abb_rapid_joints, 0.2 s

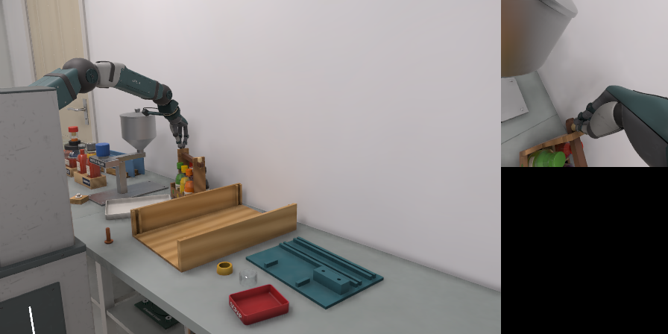R joints 71 58 51 33 -7, 315 -724 203, -6 -4 -100, 40 -91 1, 0, tips 14 43 124, 23 48 125, 6 50 124. Torso joints 642. Base. Camera -1056 205 555, 70 -67 -26, -69 -72 0
MoveAbsJ [71.4,58.1,51.5,32.9,-6.6], vmax, fine, tool0;
g_MoveTo 0.0;
Set_thumb [13.9,43.0,124.0];
Set_index [22.9,47.9,124.8];
Set_middle [6.4,50.4,124.1];
Set_torso [641.8];
Set_base [0.0,0.0,0.0];

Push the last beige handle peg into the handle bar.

MoveAbsJ [71.3,59.2,51.0,32.8,-6.4], vmax, fine, tool0;
Set_thumb [16.0,55.0,119.9];
Set_index [22.0,44.9,122.8];
Set_middle [6.1,47.2,122.9];
